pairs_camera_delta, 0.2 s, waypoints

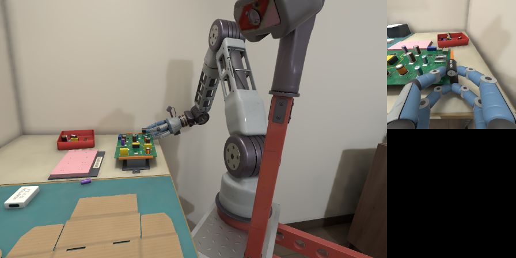R -201 21 957, -92 36 -17, -28 -27 92, 16, tips 18 -16 146, 18 16 146, -18 6 143, -18 -6 143. Base. Camera 1129, 8 -96 -26

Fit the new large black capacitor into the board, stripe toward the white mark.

position x=+16 y=-9 z=+2 rotation rx=+0.0 ry=+0.6 rz=+0.1 grip=-15 thumb thumb_x=+0 thumb_y=+18 thumb_z=-8 index index_x=+0 index_y=-25 index_z=-12 middle middle_x=+0 middle_y=-14 middle_z=-7 ring ring_x=+0 ring_y=+15 ring_z=-8 | base forward=+0 left=+0 turn_left=+0.0
